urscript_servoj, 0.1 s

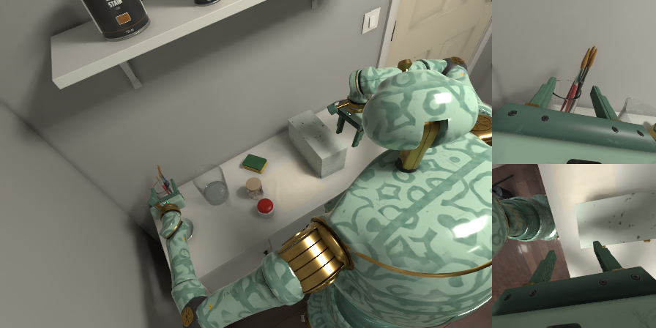R joints 87 53 -70 132 132 -114 29, 372 -173 209, 1 17 -99, 100 -7 -1, 70. L joints 28 60 -26 87 -1 -3 65, 645 457 168, 99 -13 -11, -13 -99 0, 65. Torso joints 302. Base. Camera -72 360 936, 61 -20 -77, -52 -84 -19
servoj([1.5220, 0.9312, -1.2181, 2.2976, 2.2951, -1.9866, 0.5102]) # right
rq_move(93) # right
servoj([0.4859, 1.0490, -0.4547, 1.5100, -0.0111, -0.0497, 1.1274]) # left
rq_move(103) # left
set_torso([0.302])
set_base([0.000, 0.000, 0.0000])

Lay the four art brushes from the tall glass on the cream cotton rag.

servoj([1.5214, 0.9316, -1.2176, 2.2969, 2.2954, -1.9861, 0.5085]) # right
servoj([0.6326, 1.0118, -0.5817, 1.4119, 0.0012, -0.0358, 1.1177]) # left
set_base([0.000, 0.000, -0.0001])
